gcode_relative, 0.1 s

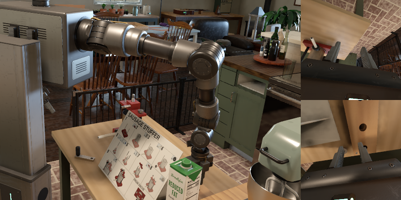R 132 -649 102, -1 0 -100, 83 -56 0, 39. L 297 186 175, 43 -25 -87, 50 87 0, 56. Base. Camera -951 -851 852, 87 34 -36, 38 -92 7

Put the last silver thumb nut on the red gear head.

T1 G91 G1 X-15.9 Y-6.0 Z-10.4 A0.1 B-0.2 C0.0 S38.7
